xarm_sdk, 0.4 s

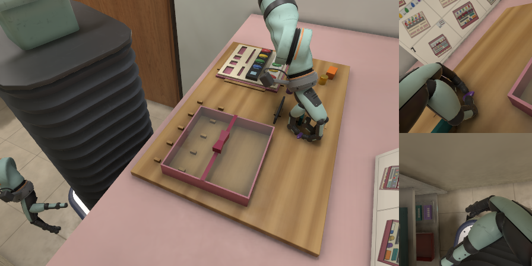R 136 -236 551, 67 57 -47, -5 -60 -80, 81, tips 13 -10 103, 18 89 104, 3 90 105. L 564 258 813, -2 -19 -98, -100 3 2, 1, tips 15 -28 90, 15 -48 91, 5 -37 53. Base. Camera 661 -176 1255, -47 48 -74, 74 68 -2
right.set_servo_cartesian([135.6, -235.7, 551.5, -120.5, -21.9, -37.2])
right.set_gripper_position(850)
right.move_thumb(12.7, -10.5, 103.3)
right.move_index(17.8, 89.1, 104.2)
right.move_middle(3.4, 89.7, 105.3)
left.set_servo_cartesian([564.1, 257.6, 813.2, 178.8, -10.8, -91.2])
left.set_gripper_position(14)
left.move_thumb(15.0, -28.3, 90.3)
left.move_index(15.5, -47.6, 91.4)
left.move_middle(5.5, -36.9, 53.4)
base.move(0.0, 0.0, 0.0)

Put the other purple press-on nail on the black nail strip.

right.set_servo_cartesian([135.5, -235.9, 551.4, -120.5, -21.8, -37.2])
right.move_thumb(12.6, -10.3, 103.3)
right.move_index(17.8, 89.0, 104.3)
right.move_middle(3.4, 89.6, 105.3)
left.set_servo_cartesian([556.4, 250.6, 812.5, 179.1, -10.7, -82.0])
left.set_gripper_position(0)
left.move_thumb(15.8, -34.2, 87.9)
left.move_index(16.6, -41.7, 88.3)
left.move_middle(5.4, -36.9, 53.3)
